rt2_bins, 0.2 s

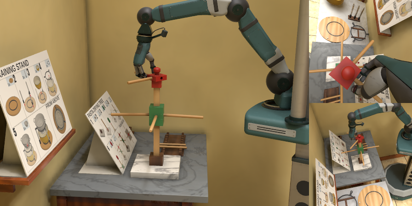R 536 240 416, -12 -53 -84, 30 78 -54, 20, tips 15 29 124, 21 64 125, 4 64 125. Base. Camera -419 1698 754, 52 -81 -26, -84 -54 0

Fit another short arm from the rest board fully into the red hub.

0 130 133 141 128 128 127 202 128 128 128 128 128 128 128 128 128 128 128 128
